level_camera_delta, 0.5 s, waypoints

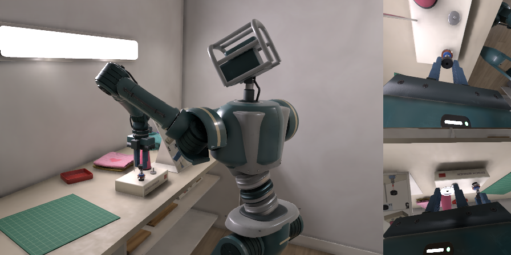R -51 420 1304, -52 85 9, -18 0 -98, 31. L -198 432 1220, 0 100 0, 87 0 -49, 27. Base. Camera 553, 1 21 98, 100 -3 0

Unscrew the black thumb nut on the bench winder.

R501500500500500499496 L500496501500500500515 B500500500
